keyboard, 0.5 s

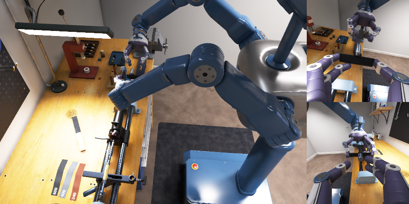R -82 705 843, -9 23 -97, -100 0 9, 33, tips 0 -25 146, 12 24 147, -12 24 147. L -93 729 758, 8 46 88, 99 -12 -3, 62, tips 0 43 145, 12 -48 147, -12 -24 145. Camera 1860, 0 76 65, 100 0 0

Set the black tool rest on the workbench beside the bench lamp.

R> a9 f12 s40 k3 x18 thumb 0 9 0 index 0 -10 0 middle 0 -10 0 L> x15
